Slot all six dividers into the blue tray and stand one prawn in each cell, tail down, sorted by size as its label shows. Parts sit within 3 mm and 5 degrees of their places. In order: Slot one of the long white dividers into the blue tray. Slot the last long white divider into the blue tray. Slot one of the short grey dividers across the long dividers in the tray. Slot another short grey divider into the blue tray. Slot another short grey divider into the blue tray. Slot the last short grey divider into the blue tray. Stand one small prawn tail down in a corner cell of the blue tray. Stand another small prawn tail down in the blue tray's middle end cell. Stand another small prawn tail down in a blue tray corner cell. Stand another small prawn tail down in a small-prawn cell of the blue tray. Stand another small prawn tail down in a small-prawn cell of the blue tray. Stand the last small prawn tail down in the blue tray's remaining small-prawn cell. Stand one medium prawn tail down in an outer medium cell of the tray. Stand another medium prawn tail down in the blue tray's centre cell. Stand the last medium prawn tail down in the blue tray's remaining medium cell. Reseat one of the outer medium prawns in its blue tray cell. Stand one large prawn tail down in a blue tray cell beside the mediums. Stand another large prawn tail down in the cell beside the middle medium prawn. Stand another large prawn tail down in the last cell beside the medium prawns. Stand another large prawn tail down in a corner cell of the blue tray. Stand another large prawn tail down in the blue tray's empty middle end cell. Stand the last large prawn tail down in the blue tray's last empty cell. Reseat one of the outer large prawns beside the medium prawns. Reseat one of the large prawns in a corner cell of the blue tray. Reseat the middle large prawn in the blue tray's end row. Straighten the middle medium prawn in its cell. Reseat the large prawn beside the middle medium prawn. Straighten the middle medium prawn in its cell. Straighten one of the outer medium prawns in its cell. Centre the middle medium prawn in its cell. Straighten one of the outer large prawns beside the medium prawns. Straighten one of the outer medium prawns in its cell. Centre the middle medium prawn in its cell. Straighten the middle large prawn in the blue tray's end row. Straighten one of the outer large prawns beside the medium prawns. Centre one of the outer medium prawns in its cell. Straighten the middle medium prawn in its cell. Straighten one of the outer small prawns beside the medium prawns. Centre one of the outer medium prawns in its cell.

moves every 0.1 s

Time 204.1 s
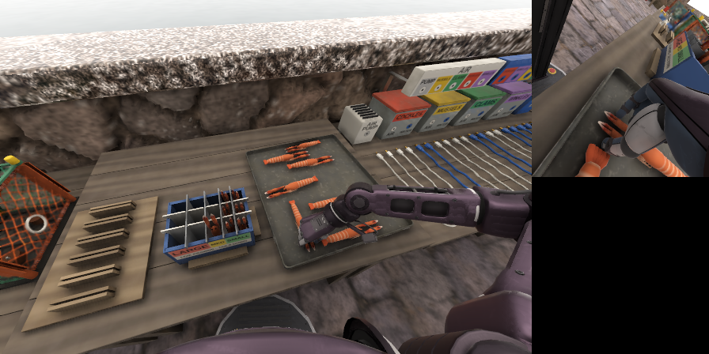C550 R532629295500600500404500472017t512519605i512560606m506536562r492534555l482532550e606559275 E499550

Rt500506500i500494500
Rt500506500i500493500
Rt501505499i501495499
Rt501506498i501494498m500500498r500500498l500501498
Rm500500497
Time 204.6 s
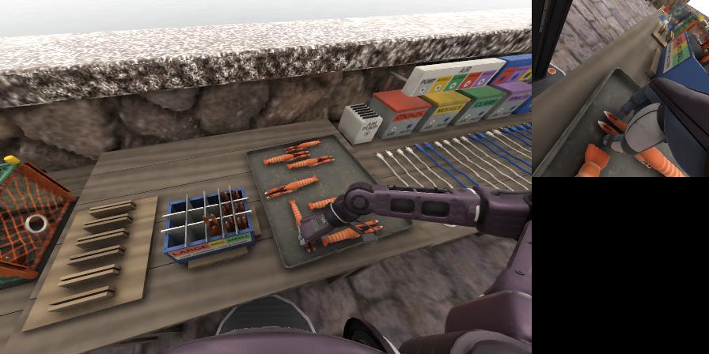C550 R532629295500600500404500472013t513521605i513557606m506537561r492534554l482533549e606559275 E499550

Rr500500497l501500498
Rt500505499m500500498l500500498
hold
hold
R499493500m500500499r500501499
R499484501
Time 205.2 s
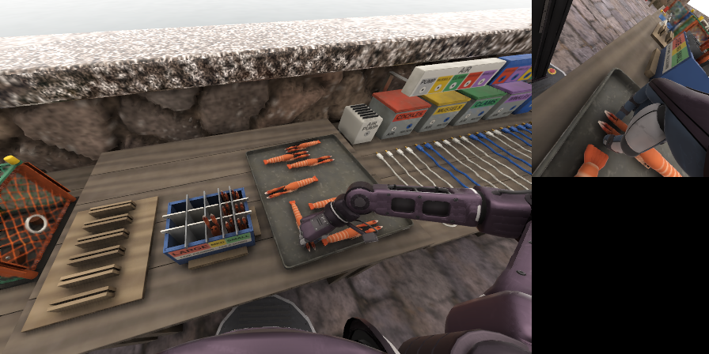C550 R532628295500600500404500472013t513521605i513557605m506537558r492534551l482533546e607559275 E499550

R498472503
R497464505
R496456508501500500500
R496451511
R494450517501500501500e497478504
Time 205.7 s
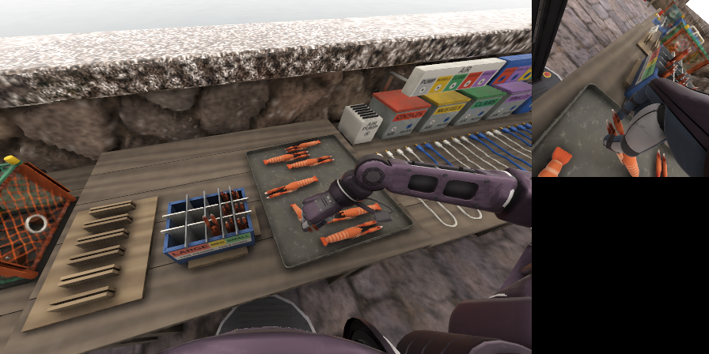C550 R531608299500600501404500473013t513521605i513557605m506537558r492535551l482533546e608552274 E499550

R492450522501500501500
R492447523
R491443518
R484440510499500499500
R475440503497500499500e481469518
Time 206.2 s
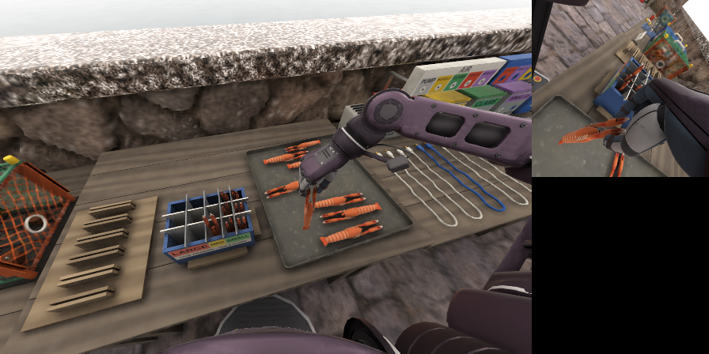C550 R525580308500600501404500472013t512521605i513557605m506537558r492535551l482533546e603541279 E499550

R467443499494500498500e475466522
R462445499493501498500e469467524
R454453498493501498500e462469526
R446464498493501498500e456472527
R439478497494500499500e450477528
